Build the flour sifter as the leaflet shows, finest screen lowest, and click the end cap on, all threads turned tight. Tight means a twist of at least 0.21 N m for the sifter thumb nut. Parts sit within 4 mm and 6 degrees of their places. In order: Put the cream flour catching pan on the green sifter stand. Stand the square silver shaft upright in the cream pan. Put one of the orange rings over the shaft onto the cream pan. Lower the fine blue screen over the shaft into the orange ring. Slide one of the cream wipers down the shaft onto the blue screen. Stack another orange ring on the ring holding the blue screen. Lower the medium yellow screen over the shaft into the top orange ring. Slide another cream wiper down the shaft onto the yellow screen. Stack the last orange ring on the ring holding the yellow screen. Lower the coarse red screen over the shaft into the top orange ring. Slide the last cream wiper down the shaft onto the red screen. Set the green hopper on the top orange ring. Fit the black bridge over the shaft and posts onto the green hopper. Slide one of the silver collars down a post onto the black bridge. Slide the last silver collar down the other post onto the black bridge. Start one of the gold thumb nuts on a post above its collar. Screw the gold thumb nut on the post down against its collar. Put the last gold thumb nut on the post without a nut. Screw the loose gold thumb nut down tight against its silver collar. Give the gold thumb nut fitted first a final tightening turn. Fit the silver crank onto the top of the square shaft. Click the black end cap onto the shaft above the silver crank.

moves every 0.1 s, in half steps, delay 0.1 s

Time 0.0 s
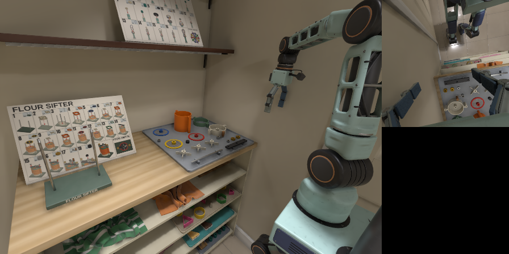C524 R604561453500600501427500432138e604481365

hold
R500494500
R500480500e500482500
R500464500e500464500
R500456500e500456500
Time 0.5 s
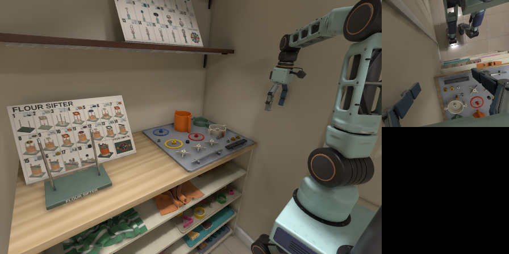C524 R604557453500600501427500432138e604478365

R500456500e500458500
R500462500e500460500
R500476500e500468502
hold
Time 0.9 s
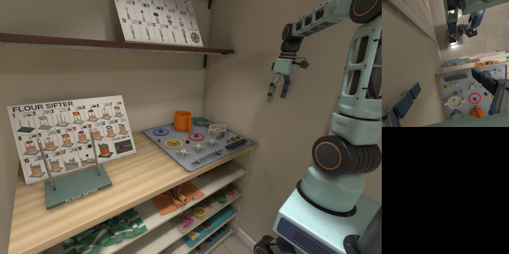C524 R604549453500600501427500432138e604471365

hold
hold
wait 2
B501501500
B503504499
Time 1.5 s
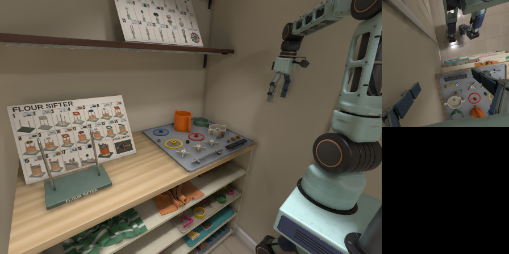C524 R604549453500600501427500432138e604469365

B507510498
B511515497
B516520496
B519524495
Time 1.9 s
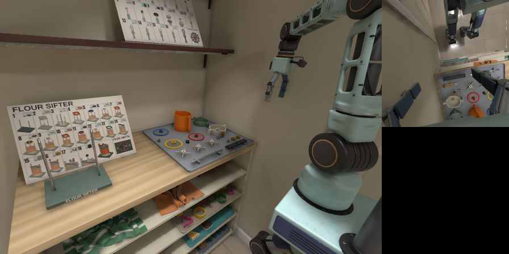C524 R600549453500600501426500433138e600469365

B521528495
B523532494
B526534493
B527535493
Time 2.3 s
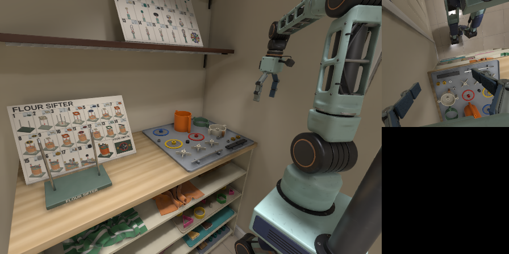C524 R587549451500600501425500434138e585469364

B527536493
B527536493
B526534493
B525532494
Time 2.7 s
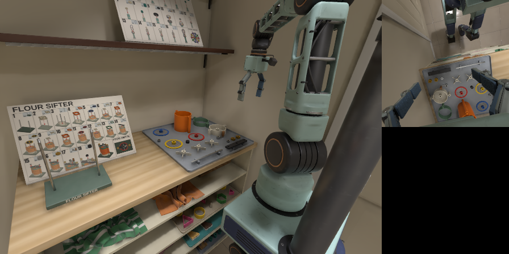C524 R569549450500600501424500435138e566469362

B523530494
B520527494
B517523495
B514519497
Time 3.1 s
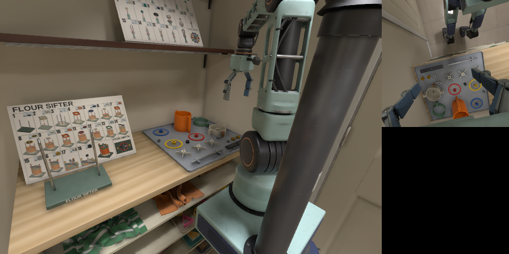C524 R553549449500600501422501437138e546469362

B511514498
B507509498
hold
hold
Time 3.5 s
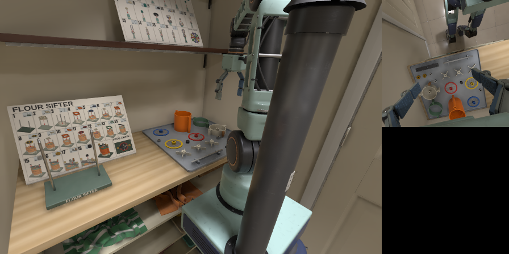C524 R547549449500600501422501438138e541469361

hold
hold
hold
R496516520504500502460
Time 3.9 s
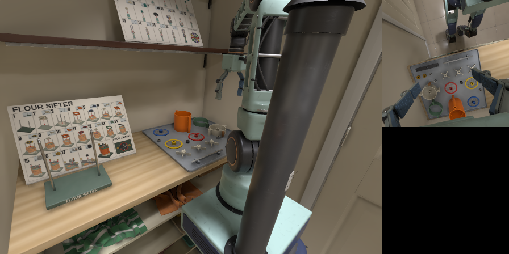C524 R547549449500600501422500438138e541469361

R492534542508500506460
R488550562510500510460
R487558572514500512460
R485562576516502512460
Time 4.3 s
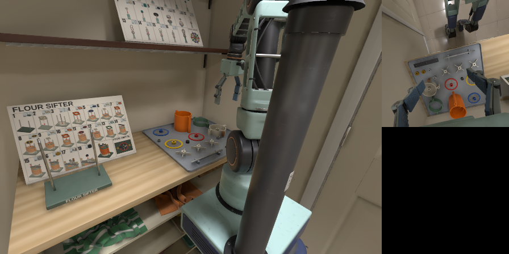C524 R545557459495600506422500438105e541471370

R485564578516502512460
R483564580516500510467
R485562578516500510500
R485562578516500512500
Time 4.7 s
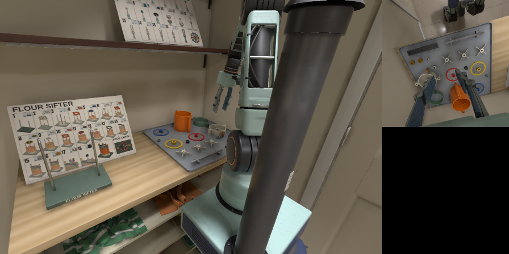C524 R542571476487598517422500438050e541476384

R485562578516502512500
R483564578516502512500
R483564576516500512500
R485568570516500512500
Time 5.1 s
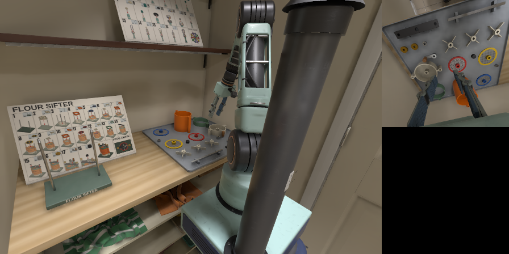C524 R540583491480595525421500438050e543481394

R488568562514502510500
R492558540510502506500
R496546518
R498526504
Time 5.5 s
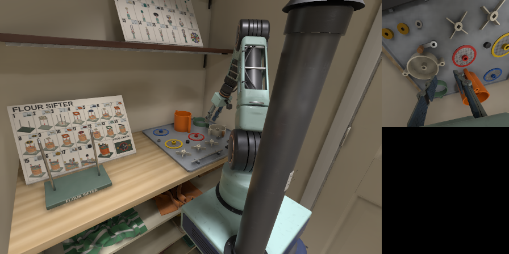C524 R538598504474591533421500439050e547490405

R500508502
R500500500502500500500
hold
hold
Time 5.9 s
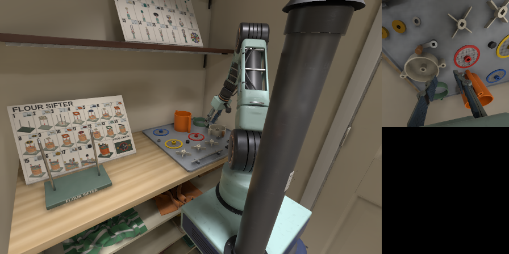C524 R537601505474590535421501439050e547491407

R506522500
R512544502
R510552502
R504544500
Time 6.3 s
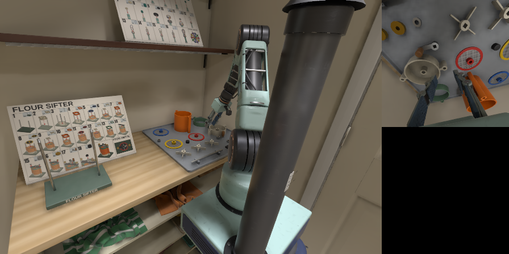C524 R539607505474590535421501439050e549494410

R502540498
R502536500
R500522500
hold
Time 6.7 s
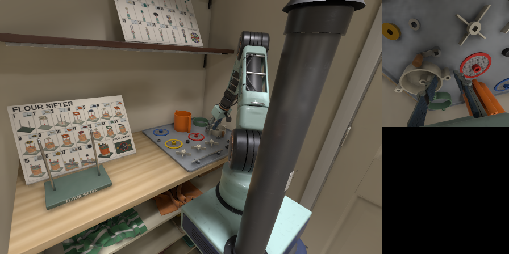C524 R539615505474590535421501439050e551497412

hold
R500500500500500500460
R500500500500500500460
R500500500500500500460
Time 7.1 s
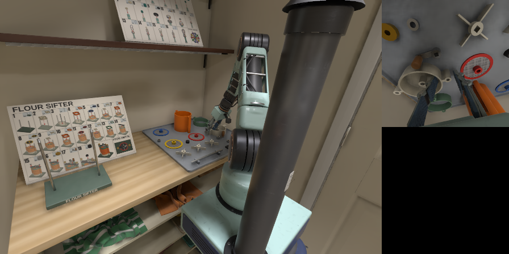C524 R539616505474590535421501439040e551497413

R500500500500500500460
hold
hold
hold
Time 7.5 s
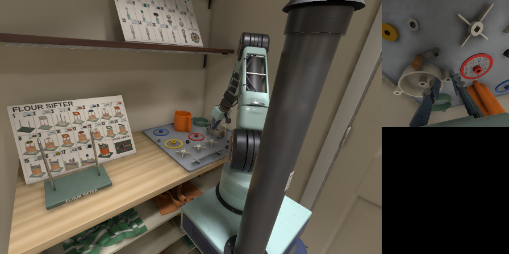C524 R539616505474590535421500439030e551497413

hold
R498472500
R494446496
R480430480
R460430464
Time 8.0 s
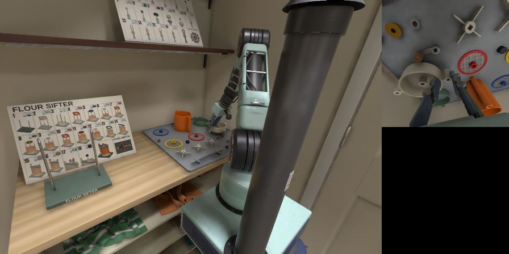C524 R537606503473590535421500439030e549492408

R444438450
R434452439
R427462435
R427468433
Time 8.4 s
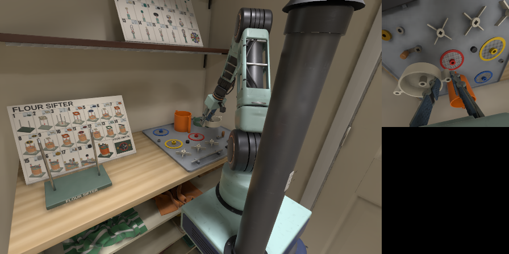C524 R523595491474590535421501439030e542481394

R425472433
R425472431
R425472431500500500500
R427472433
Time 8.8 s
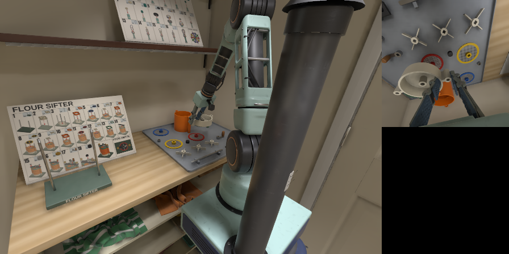C524 R509589478474590536421501439030e537476384

R427472435
R427472433
R427472433
R427472433
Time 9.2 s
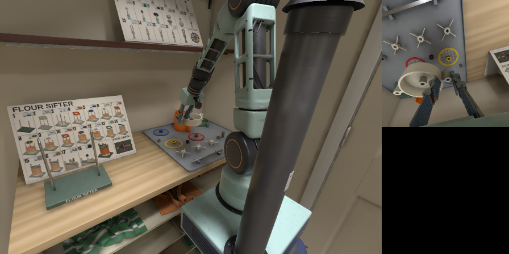C524 R492583463474590536420501439030e533471371

R427472433
R425472431
R427472433
R427472433
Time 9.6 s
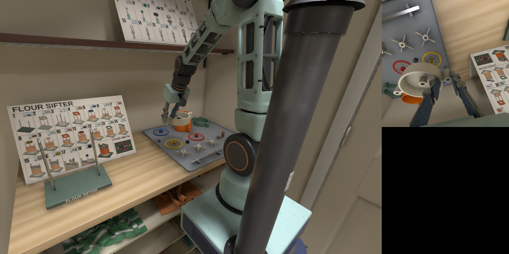C524 R475577449473590536421501439030e533469361

R427472435
R425470433
R425472433
R425472433
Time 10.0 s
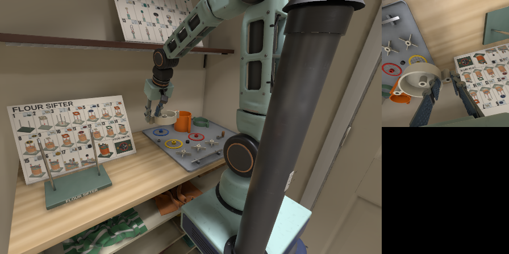C524 R457570433473590535421500439030e533468354

R425472433
R425472433
R425472433
R427472433
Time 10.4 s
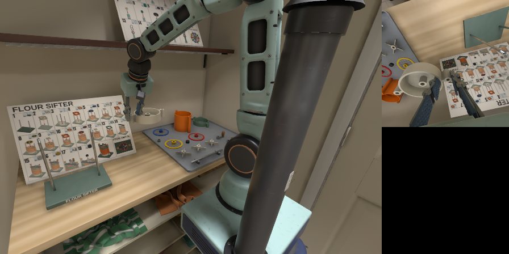C524 R440564418473590535421500439030e530469354

R425472433
R425472433
R423476431
R425478431
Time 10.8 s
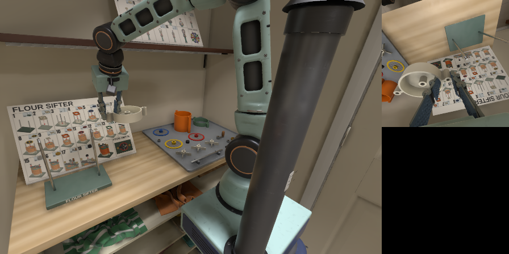C524 R423558403473590535421500439030e523470355

R423482431
R423486431
R423492431
R423498431
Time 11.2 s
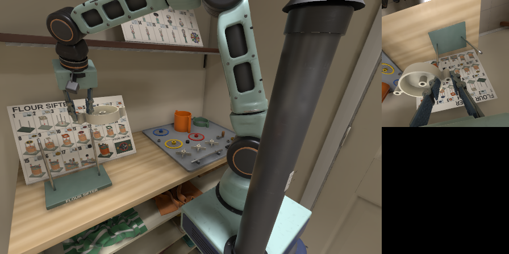C524 R408555390473590535421500439030e514473356

R425504431
R429508435
R440508448
R458506464
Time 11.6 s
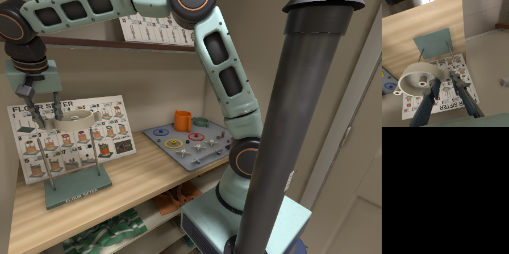C524 R391556375474590535421500439030e496480355

R478502480
hold
hold
hold
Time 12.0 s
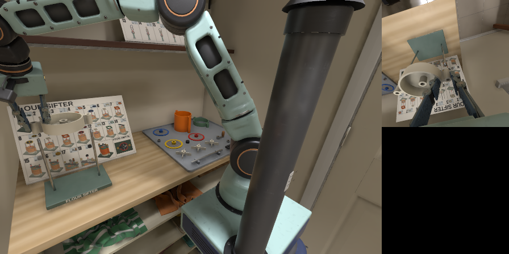C524 R388557372473590535421500439030e494482355

R500500500
hold
R500502500
R502506498
R502508496
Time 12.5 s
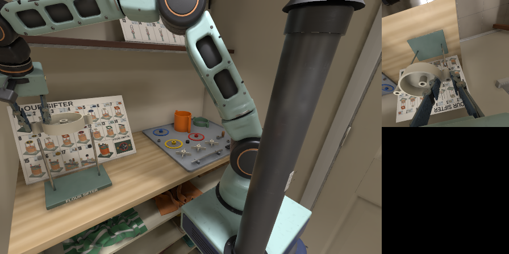C524 R388557372473590535421500439030e494482355

R502508494
R502508496500500500500
R502510498
R502510498
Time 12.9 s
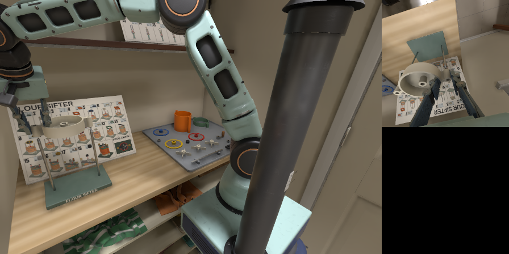C524 R388559371473590535421499439030e494482354

R502510498
R500510498
R500510500
R500510500
